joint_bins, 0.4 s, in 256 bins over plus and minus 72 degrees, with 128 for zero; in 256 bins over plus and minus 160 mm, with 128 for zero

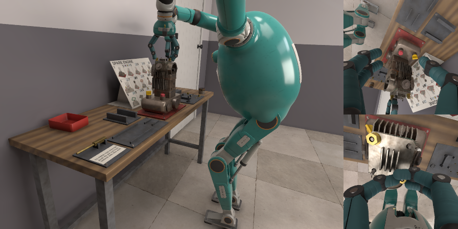R joints 126 30 -79 92 106 -87 166, 418 84 977, 0 1 -100, 24 -97 -1, 0, tips 0 -10 131, 12 -3 127, -12 14 132. L joints 93 125 -61 135 123 -72 -121, 327 326 1003, 11 -24 -97, 91 42 0, 63, tips 0 41 145, 12 -39 147, -12 -39 147. Torso joints 417. Base. Camera -89 1158 1063, 38 -86 -33, -91 -42 4

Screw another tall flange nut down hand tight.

126 127 130 127 127 126 107 0 128 113 138 128 133 132 128 147 142 128 128 128 128 128 128 128 128 128 128 128 128 128 128 128 128 128 128 128 128 128
